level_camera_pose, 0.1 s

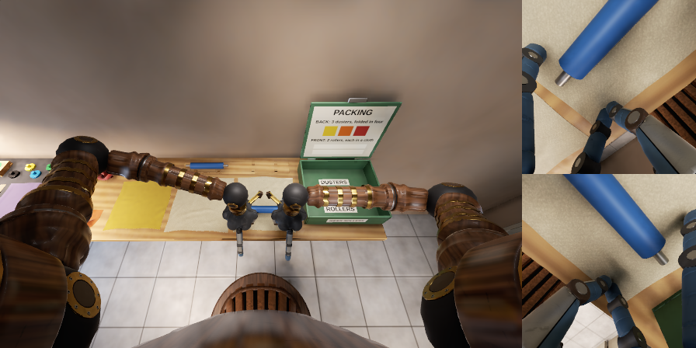R 108 852 298, 0 100 0, 100 0 0, 0, tips 0 -8 181, 129 0 171, -1 4 181, -129 0 171. L -81 852 301, 0 100 0, 100 0 0, 0, tips 0 8 182, 116 0 177, 0 -5 182, -116 0 177. Base. Head 0 56. Camera 872, 0 83 56, 100 0 0
R527713324500600500600500500000t500500500i500500500m500500500r500500500 L480713325500600500600500500000t500500500i500500500m500500500r500500500 B500500500 E500500

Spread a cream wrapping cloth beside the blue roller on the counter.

R527714325500600500600500499000t500526483m500466476 L480713326t500473482m500535477
